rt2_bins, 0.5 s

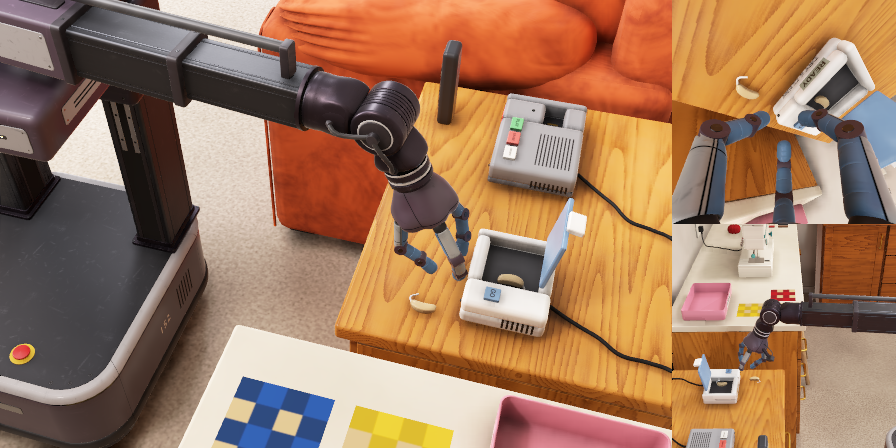R 145 833 94, 4 41 -91, -15 90 40, 38, tips 0 -27 147, 24 13 147, -23 13 146. Camera 923 915 989, -65 -21 -73, -29 96 -1

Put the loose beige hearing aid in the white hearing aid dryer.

0 141 114 116 75 129 172 186 128 128 128 128 128 128 128 128 128
